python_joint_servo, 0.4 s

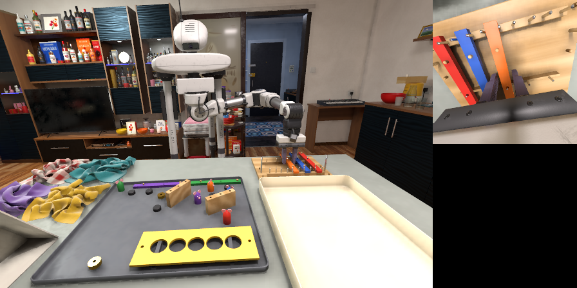R joints -93 98 92 102 82 85 6, 619 340 42, 1 -1 -100, -25 -97 0, 31. Torso joints 555. Base. Camera 1324 -145 411, -92 21 -33, 23 97 -4
arm.servo_j([-1.624, 1.717, 1.614, 1.775, 1.432, 1.492, 0.108])
arm.gripper.move(0.031)
torso.move(0.555)
base.move(0.000, 0.000, 0.000)

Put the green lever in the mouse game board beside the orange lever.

arm.servo_j([-1.626, 1.751, 1.574, 1.769, 1.390, 1.525, 0.111])
